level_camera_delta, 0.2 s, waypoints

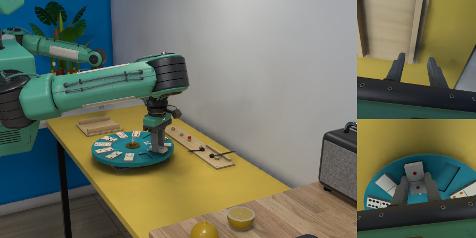R -71 635 1505, 1 100 0, -52 1 -85, 29. L -348 617 1941, 0 100 0, -46 0 89, 42. Base. Camera 1461, 0 33 94, 100 0 0

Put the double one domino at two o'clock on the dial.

R499509501500499500487 L500500500500501500500 B500500500
